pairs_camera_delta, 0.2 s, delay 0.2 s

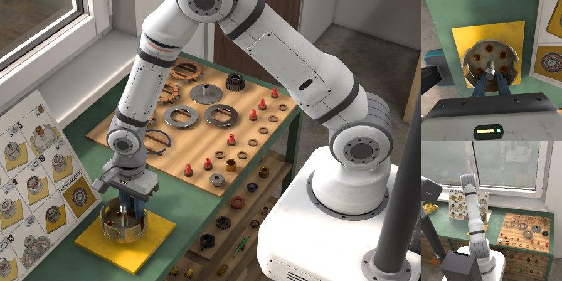R -170 152 1537, -2 75 66, -86 -35 38, 24. Base. Camera 1192, 2 -75 -66

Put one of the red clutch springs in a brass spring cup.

position x=+11 y=-58 z=-33 rotation rx=+0.0 ry=+2.5 rz=+2.4 grip=+4 | base forward=+0 left=+0 turn_left=+0.0
